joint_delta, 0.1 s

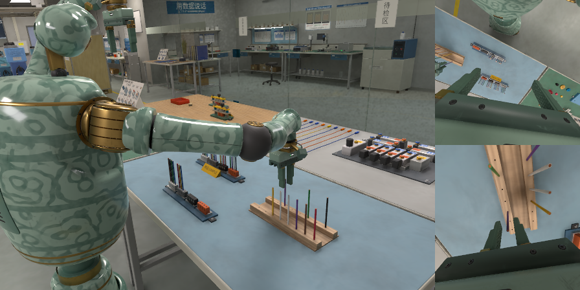R joints 80 46 -79 66 -133 102 91, 570 -383 914, 0 -1 -100, -97 23 0, 26. L joints 152 25 -93 89 -93 141 -162, 333 103 1369, 0 0 -100, 0 100 0, 110. Torso joints 340. Base. Camera -286 -863 1405, 70 63 -34, 66 -75 -6

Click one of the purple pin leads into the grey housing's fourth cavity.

R500500500500500500500475 B500500500
